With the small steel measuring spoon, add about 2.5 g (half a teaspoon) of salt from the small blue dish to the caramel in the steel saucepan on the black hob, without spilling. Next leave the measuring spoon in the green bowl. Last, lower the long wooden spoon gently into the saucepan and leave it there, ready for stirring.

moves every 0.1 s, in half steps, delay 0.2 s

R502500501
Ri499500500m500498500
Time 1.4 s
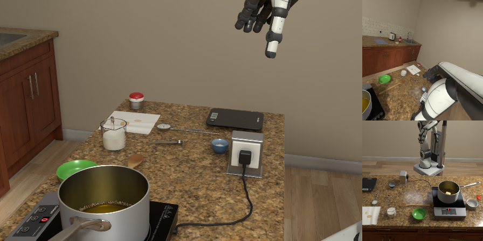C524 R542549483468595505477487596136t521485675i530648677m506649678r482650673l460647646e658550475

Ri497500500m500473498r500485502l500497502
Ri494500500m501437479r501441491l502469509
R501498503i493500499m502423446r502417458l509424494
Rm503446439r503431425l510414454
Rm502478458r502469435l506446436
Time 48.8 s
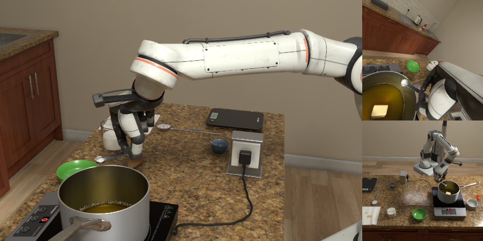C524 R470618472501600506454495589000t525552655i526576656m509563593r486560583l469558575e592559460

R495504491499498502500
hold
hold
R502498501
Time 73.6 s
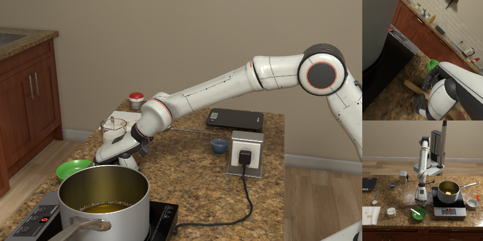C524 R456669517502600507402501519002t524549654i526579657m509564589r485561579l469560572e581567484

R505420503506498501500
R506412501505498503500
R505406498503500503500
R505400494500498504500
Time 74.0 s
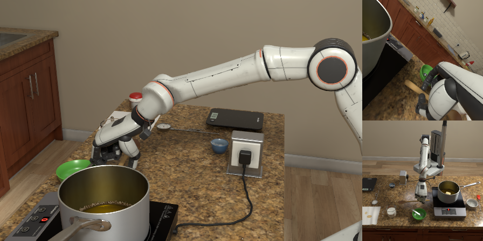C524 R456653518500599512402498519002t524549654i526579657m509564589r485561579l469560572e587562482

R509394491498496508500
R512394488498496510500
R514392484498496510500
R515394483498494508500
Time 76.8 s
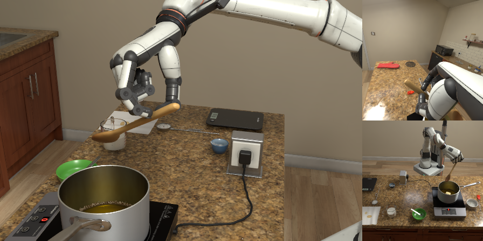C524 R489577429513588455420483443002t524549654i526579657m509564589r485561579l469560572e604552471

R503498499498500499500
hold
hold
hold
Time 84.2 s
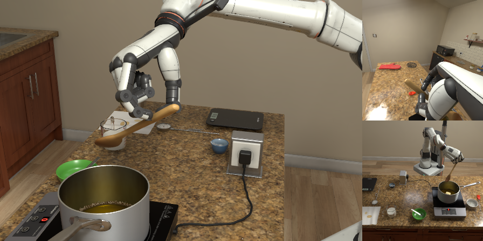C524 R489577429514587454420483443002t525549654i526579657m509564589r485561579l469560572e604552471

R495524506
R492534507498498499500
R491544509496496498500
R489550510498496499500
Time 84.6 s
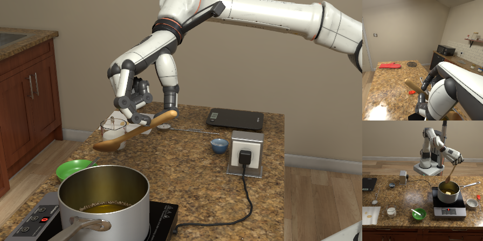C524 R488581430515587454420483442002t525549654i526579657m509564589r485561579l469560572e603553471

R486554511499496497500
R486552511496496498500
R486556511496496498500
R489554510498496499500
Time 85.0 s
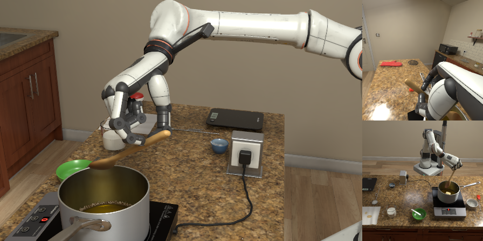C524 R484594432518586452422483440002t525549654i526579657m509564589r485561579l469560572e598555473

R488554512498496499500
R488554512498496499500
R487554509498496499500
R488548508498496499500
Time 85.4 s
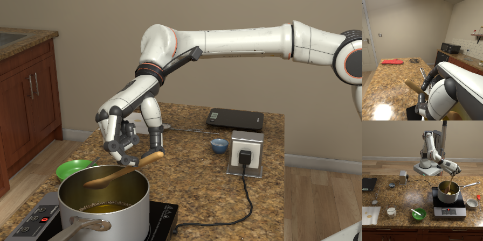C524 R481607434521585451424482437002t525549654i526579657m509564589r485561579l469560572e592558474

R492542507498498499500
R495536506
R498530504500500500500
R501524503
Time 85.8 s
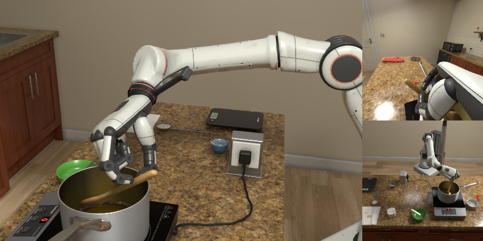C524 R478617436522584450425482436002t525549654i526579657m509564589r485561579l469560572e588561476

R504520500
R505518498
R506514496
R506510496
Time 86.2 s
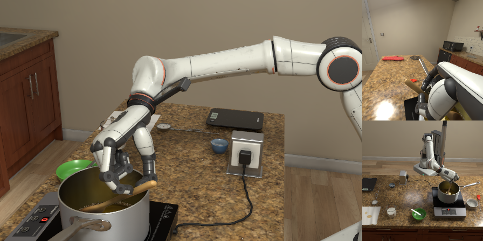C524 R478622436523584450425482436002t525549654i526579657m509564589r485561579l469560572e587561476

R506506496
hold
R503500499
hold
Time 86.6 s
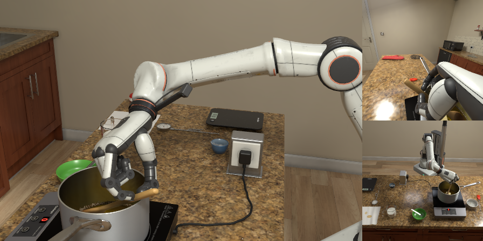C524 R479624435523584450425482436002t525549654i526579657m509564589r485561579l469560572e587561476

hold
Rt500505498
hold
Rt500502499i500498499
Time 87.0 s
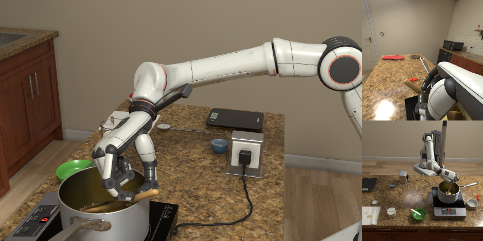C524 R479624435523584450425482436001t525549654i526579657m509564589r485561579l469560572e587561476

Rt501500500i500501500
Rt500499500
Rt500498500i500502500
Rt500497500i500502500
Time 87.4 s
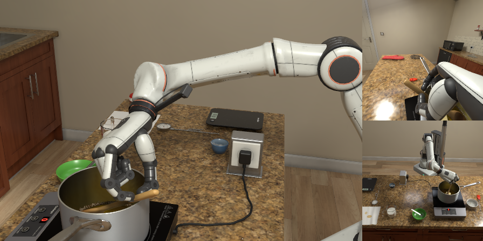C524 R479624435523584450425482436003t525548655i526580657m509564589r485561579l469560572e587561476

Rt500496500i499505500m500499502r500499501l500499501
Rt500492500i499511500m500499507r500498506l501498505
Rt499492501i498511500m500497511r500498505l500498504
Rt500496500m500498511r500498508l501498507
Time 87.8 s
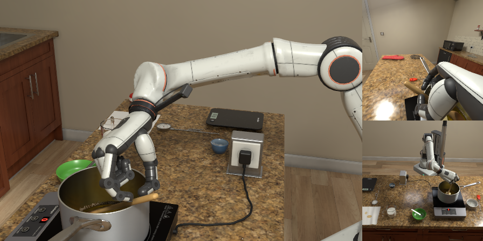C524 R479624435522584450425482436008t525545654i526584657m509564590r485560580l469559573e587561476

Rm500500508r500500505l500499505
Rm500501505r500500505l500501504
Rr500500503l501500502
Rm500500502r500500503l501500502
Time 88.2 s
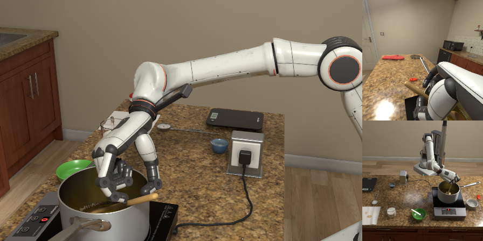C524 R479624435523584450425482436017t524539654i524594657m509562603r486559589l469557580e587561476

Rr500500502
R504500502r500499502l500499502
hold
R503500499r500499501l501499501
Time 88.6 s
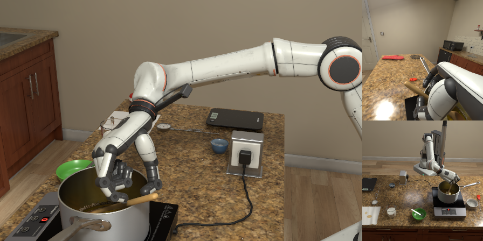C524 R479625435523584450425482436017t525539654i524594657m509562605r486558592l469556583e587561476

R503500499l501500501
Rr500500501
hold
hold
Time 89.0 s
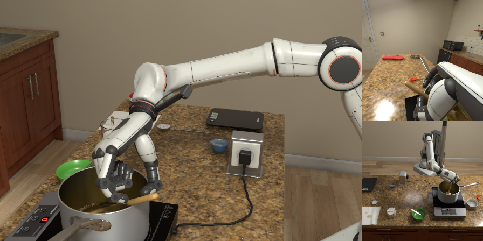C524 R479625435522584450425482436017t525539654i524594657m509562605r486557593l470556584e587561476

hold
R502494501t499494500i499506499
R502486501t497489507i498510506
R501476503t495490508i498508506
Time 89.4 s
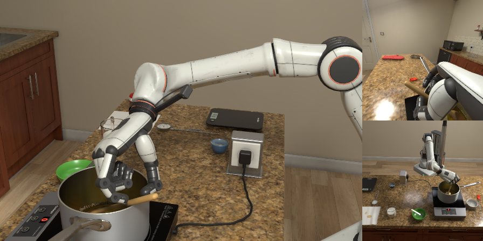C524 R479625435523584450425482436017t525539654i524594657m509562605r486557594l470556585e587561476

R501468503t497494507i498506507
R504460506t499498503
R506454507502500501500t501500501
R510456507505500504500t501500500
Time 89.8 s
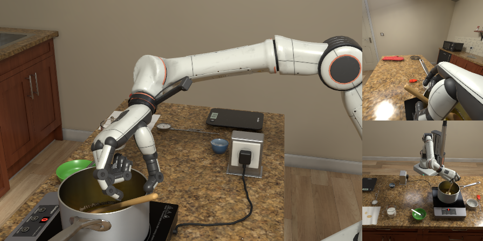C524 R479618436522584451425482436034t520528663i522605665m509562605r486557594l470556585e588561476

R517462506506502507500t501499500
R528468506508504510500
R535474505509504513500
R540478503512504517500
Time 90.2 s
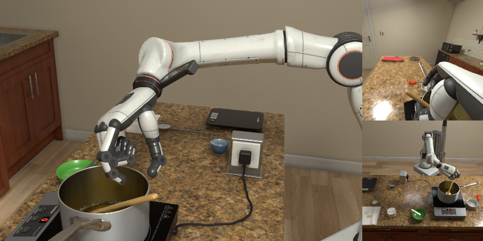C524 R481611438518586453425482437035t522528663i521606665m509562605r486557594l470556585e592559475

R544482505515506516500
R548484505517506516500
R547484504516506518500
R547484504516506518500
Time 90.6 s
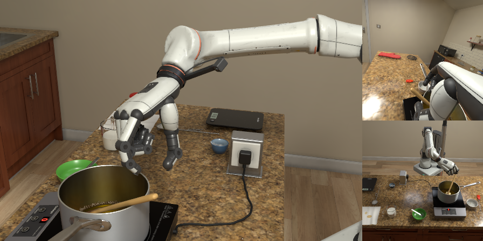C524 R490607439504593463424478438035t522527663i521606665m509562605r486557594l470556585e612550472

R548484507516506518500
R548484507516506518500
R548484505517506516500
R547486504517506516500
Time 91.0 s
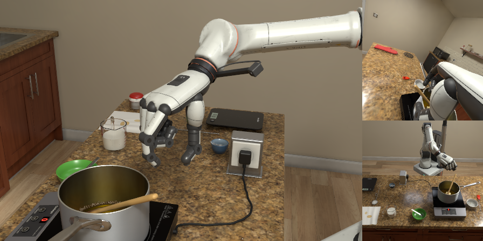C524 R499604441488596474425474440035t522527663i521606665m509562605r486557594l470556585e631547468

R544486505515504516500
R538488504514504513500
R531490505510504511500
R521494503506502507500
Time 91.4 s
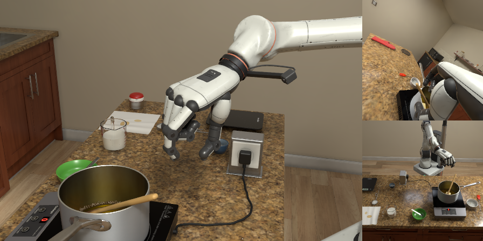C524 R508601443475596485425471440035t522527663i521606665m509562605r486557594l470556585e648548467

R514496502505500504500
R508496502
hold
hold
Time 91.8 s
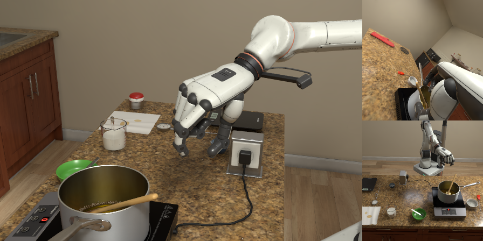C524 R511600443471595489426470439035t522527663i521606665m509562605r486557594l470556585e654549466

hold
hold
hold
R501500503
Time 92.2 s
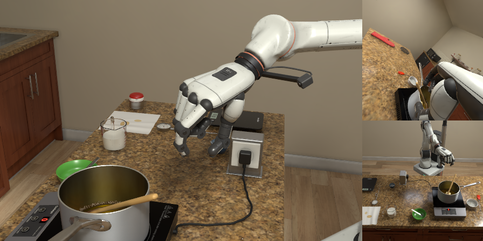C524 R511600443471595489426471439035t522527663i521606665m509562605r486557594l470556585e654549466

hold
hold
R503498503
hold
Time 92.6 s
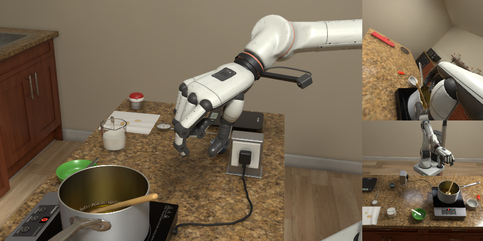C524 R510600443471595489426471439035t522527663i521606665m509562605r486557594l470556585e653549466

hold
hold
hold
hold
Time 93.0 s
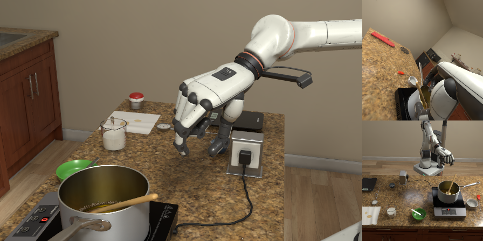C524 R510600443471595489426471439035t522527663i521606665m509562605r486557594l470556585e653549466

hold
hold
hold
hold
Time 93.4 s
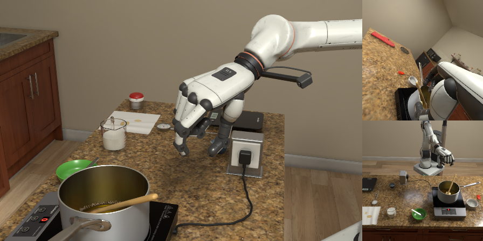C524 R510600443471595489426471439035t522527663i521606665m509562605r486557594l470556585e653549466

hold
hold
hold
hold
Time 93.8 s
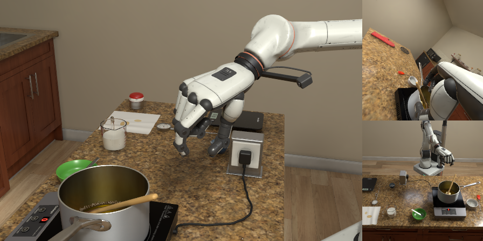C524 R510600443471595489426471439035t522527663i521606665m509562605r486557594l470556585e653549466

hold
hold
hold
hold
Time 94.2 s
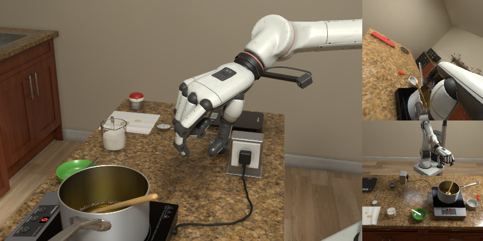C524 R510600443471595489426471439035t522527663i521606665m509562605r486557594l470556585e653549466

hold
hold
hold
hold
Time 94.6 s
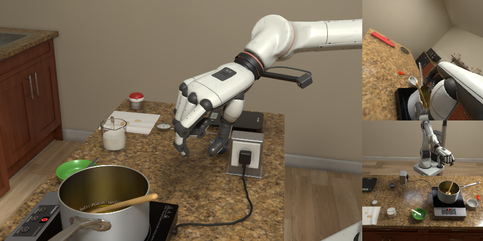C524 R510600443471595489426471439035t522527663i521606665m509562605r486557594l470556585e653549466

hold
hold
hold
hold
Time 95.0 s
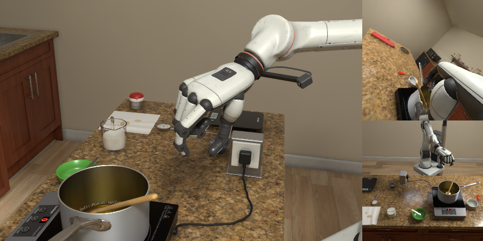C524 R510600443471595489426471439035t522527663i521606665m509562605r486557594l470556585e653549466

hold
hold
hold
hold
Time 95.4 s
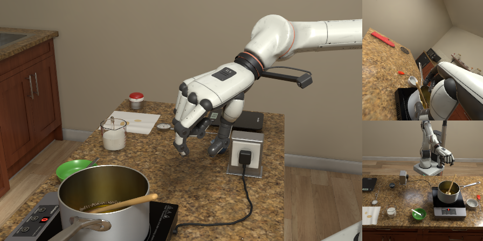C524 R510600443471595489426471439035t522527663i521606665m509562605r486557594l470556585e653549466

hold
hold
hold
hold
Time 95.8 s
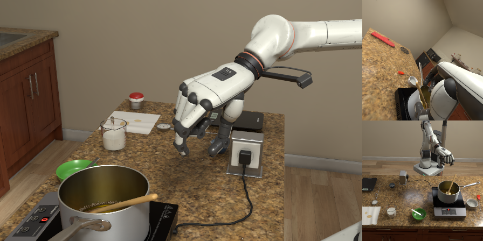C524 R510600443471595489426471439035t522527663i521606665m509562605r486557594l470556585e653549466

hold
hold
hold
hold
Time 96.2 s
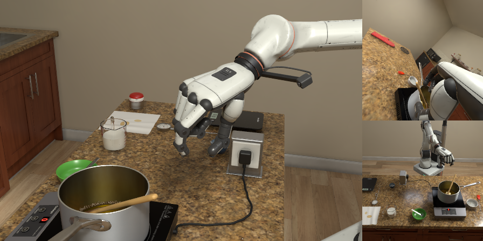C524 R510600443471595489426471439035t522527663i521606665m509562605r486557594l470556585e653549466

hold
hold
hold
hold
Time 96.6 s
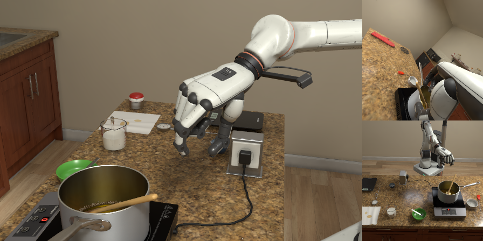C524 R510600443471595489426471439035t522527663i521606665m509562605r486557594l470556585e653549466

hold
hold
hold
hold
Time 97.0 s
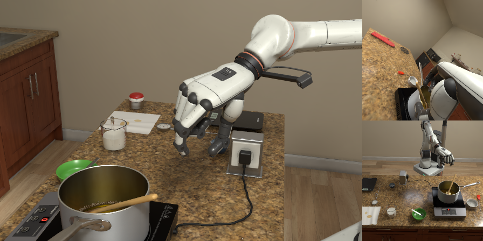C524 R510600443471595489426471439035t522527663i521606665m509562605r486557594l470556585e653549466

hold
hold
hold
hold
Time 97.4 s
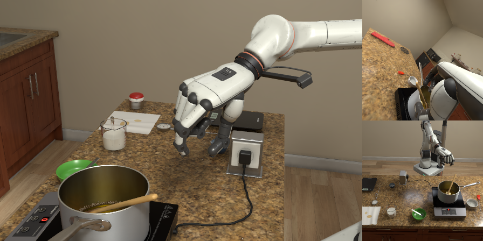C524 R510600443471595489426471439035t522527663i521606665m509562605r486557594l470556585e653549466

hold
hold
hold
hold
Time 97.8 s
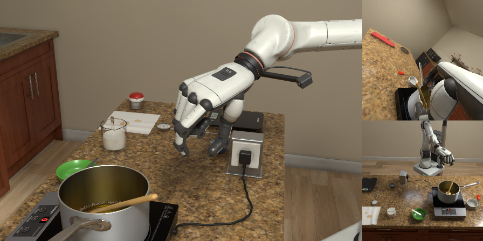C524 R510600443471595489426471439035t522527663i521606665m509562605r486557594l470556585e653549466

hold
hold
hold
hold
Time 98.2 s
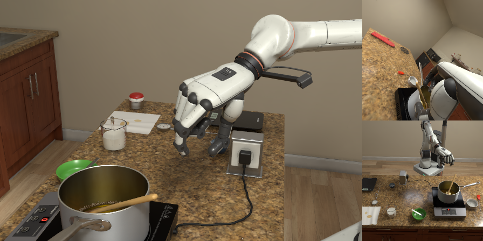C524 R510600443471595489426471439035t522527663i521606665m509562605r486557594l470556585e653549466

done
